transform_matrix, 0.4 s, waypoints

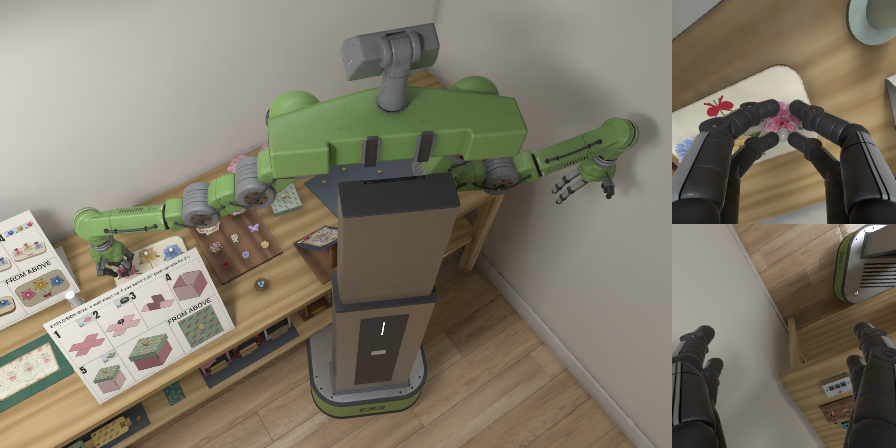R 78 -608 274, 0 -1 -100, 0 100 -1, 126, tips 18 -74 147, 18 74 147, -18 74 147, -18 -74 147. L 95 768 76, 0 0 -100, 8 100 0, 8, tips 18 12 147, 18 -12 146, -18 -12 147, -18 12 147. Base. Camera -792 218 1602, 54 -7 -84, -12 -99 0
right matrix: -1.000 0.000 0.002 0.078 0.000 1.000 -0.006 -0.608 -0.002 -0.006 -1.000 0.274; gripper: 0.126; thumb: 0.018 -0.074 0.147; index: 0.018 0.074 0.147; middle: -0.018 0.074 0.147; ring: -0.018 -0.074 0.147
left matrix: -0.997 0.083 0.000 0.095 0.083 0.997 0.000 0.768 0.000 0.000 -1.000 0.076; gripper: 0.008; thumb: 0.018 0.012 0.147; index: 0.018 -0.012 0.146; middle: -0.018 -0.012 0.147; ring: -0.018 0.012 0.147
base: 0.000 0.000 0.000

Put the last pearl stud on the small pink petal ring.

right matrix: -1.000 0.000 0.002 0.079 0.000 1.000 -0.006 -0.608 -0.002 -0.006 -1.000 0.274
left matrix: -0.996 0.084 0.000 0.096 0.084 0.996 0.000 0.767 0.000 0.000 -1.000 0.065; index: 0.018 -0.013 0.146; middle: -0.018 -0.010 0.146; ring: -0.018 0.009 0.145
